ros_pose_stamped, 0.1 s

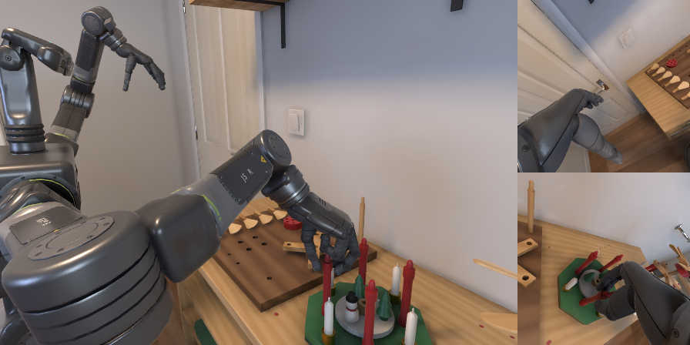R 450 -438 133, 0 -2 -100, 77 -64 1, 18, tips 15 29 125, 24 59 126, 6 63 126, -10 40 57, -22 42 51. L 329 304 452, 0 0 -100, -100 0 0, 96, tips 15 12 123, 21 -106 124, 4 -106 125, -13 -107 122, -28 -104 102. Base. Camera 113 -785 437, 49 83 -27, 86 -52 -4
right_pose: {position: {x: 0.4500, y: -0.4375, z: 0.1327}, orientation: {x: 0.904, y: 0.427, z: -0.006, w: 0.009}}
right_gripper: {position: 0.0175}
right_thumb: {thumb_x: 0.0147, thumb_y: 0.0288, thumb_z: 0.1245}
right_index: {index_x: 0.0243, index_y: 0.0592, index_z: 0.1256}
right_middle: {middle_x: 0.0063, middle_y: 0.0634, middle_z: 0.1256}
right_ring: {ring_x: -0.0097, ring_y: 0.0401, ring_z: 0.0569}
right_little: {little_x: -0.0219, little_y: 0.0419, little_z: 0.0509}
left_pose: {position: {x: 0.3293, y: 0.3037, z: 0.4524}, orientation: {x: 0.707, y: -0.707, z: 0.000, w: 0.001}}
left_gripper: {position: 0.0960}
left_thumb: {thumb_x: 0.0150, thumb_y: 0.0120, thumb_z: 0.1231}
left_index: {index_x: 0.0211, index_y: -0.1057, index_z: 0.1242}
left_middle: {middle_x: 0.0040, middle_y: -0.1062, middle_z: 0.1253}
left_ring: {ring_x: -0.0125, ring_y: -0.1069, ring_z: 0.1215}
left_little: {little_x: -0.0281, little_y: -0.1044, little_z: 0.1022}
base: {forward: 0.0000, left: 0.0000, turn_left: 0.000}

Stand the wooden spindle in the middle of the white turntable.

right_pose: {position: {x: 0.4496, y: -0.4377, z: 0.1364}, orientation: {x: 0.904, y: 0.427, z: -0.005, w: 0.008}}
right_gripper: {position: 0.0325}
right_thumb: {thumb_x: 0.0148, thumb_y: 0.0225, thumb_z: 0.1245}
right_index: {index_x: 0.0243, index_y: 0.0701, index_z: 0.1256}
right_middle: {middle_x: 0.0063, middle_y: 0.0698, middle_z: 0.1256}
right_ring: {ring_x: -0.0097, ring_y: 0.0396, ring_z: 0.0622}
right_little: {little_x: -0.0214, little_y: 0.0403, little_z: 0.0556}
left_pose: {position: {x: 0.3292, y: 0.3036, z: 0.4524}, orientation: {x: 0.707, y: -0.707, z: 0.000, w: 0.001}}
